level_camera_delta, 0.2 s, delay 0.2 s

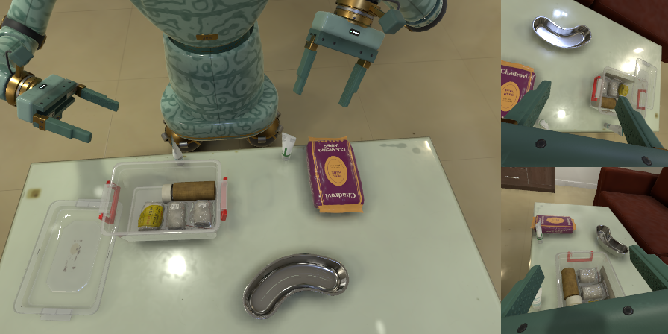R -302 488 389, 91 35 -22, -8 -38 -92, 110. L 123 426 394, -30 78 -55, -93 -36 1, 83. Camera 798, -1 87 50, 100 1 0

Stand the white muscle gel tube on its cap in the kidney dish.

R500500500 L420564494490533496487
